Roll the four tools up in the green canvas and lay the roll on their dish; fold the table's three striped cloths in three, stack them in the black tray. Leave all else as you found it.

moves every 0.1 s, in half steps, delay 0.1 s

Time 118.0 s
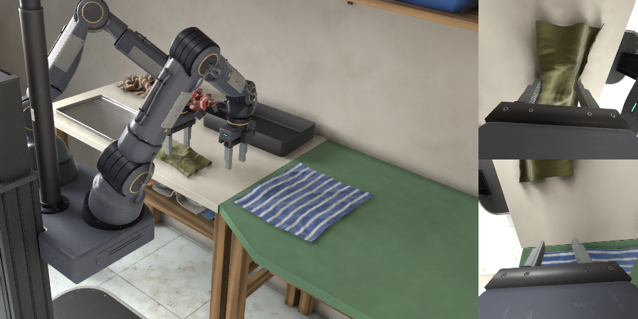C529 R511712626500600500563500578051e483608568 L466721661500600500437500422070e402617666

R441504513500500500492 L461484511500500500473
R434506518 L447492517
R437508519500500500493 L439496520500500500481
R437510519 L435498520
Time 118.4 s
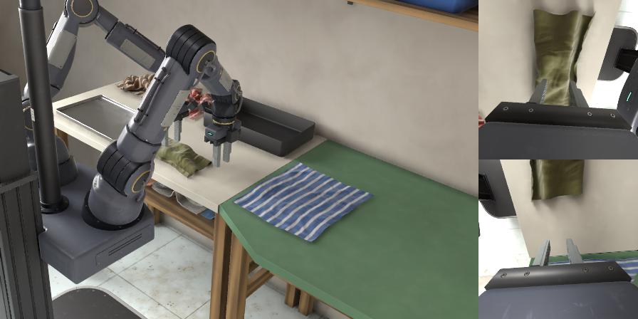C529 R500713628500600500563500578033e480607569 L459716663500600500436500423043e394614666

R437512519500500500497 L437498519500500500495
R437514521 L442502517
R439516520 L445508513501500502496
R444520516 L454514510
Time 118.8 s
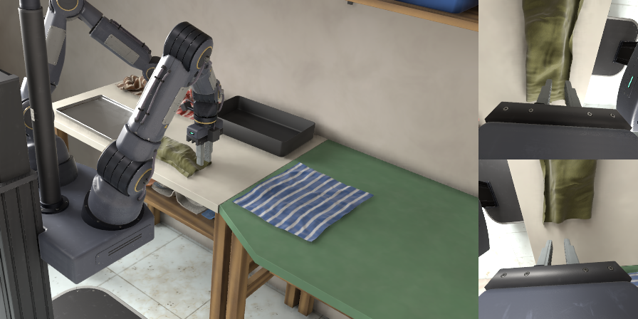C529 R487716633500600500563500578023e479606574 L446716668500600500436500423025e384610667

R452520515501500502496 L460516507500500500500
R460518514 L468518506
R468514511 L474516506500500500497
R477510507 L482512503
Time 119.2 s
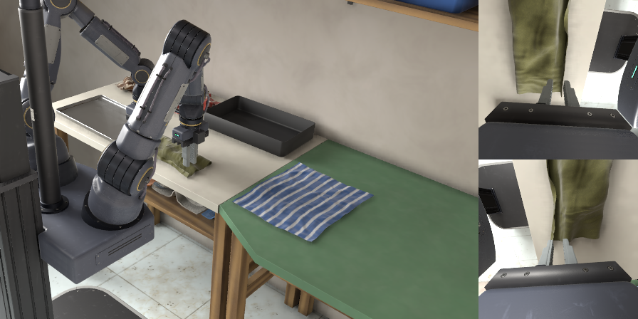C529 R477720637500600500563500577019e478607580 L438720670500600500436500423021e379609667

R484506504 L487508501
R490504502
L497500499
hold
